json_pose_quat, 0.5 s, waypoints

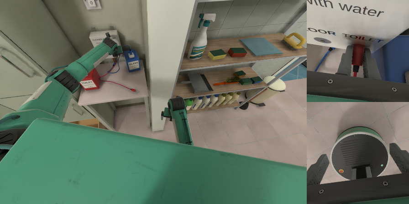R 418 -57 880, 0 0 -100, 0 -100 0, 110. L 858 451 1024, 63 22 -75, 34 -94 0, 18. Base. Camera 115 11 1576, 52 9 -85, 18 -98 0
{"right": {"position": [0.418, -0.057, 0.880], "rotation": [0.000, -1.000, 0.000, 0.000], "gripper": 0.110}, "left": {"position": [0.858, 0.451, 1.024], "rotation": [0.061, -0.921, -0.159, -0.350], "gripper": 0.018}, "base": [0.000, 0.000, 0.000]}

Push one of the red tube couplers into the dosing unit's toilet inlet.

{"right": {"position": [0.420, -0.055, 0.879], "rotation": [-0.001, -1.000, 0.000, 0.001]}, "left": {"position": [0.857, 0.449, 1.023], "rotation": [0.064, -0.918, -0.159, -0.358], "gripper": 0.000}}
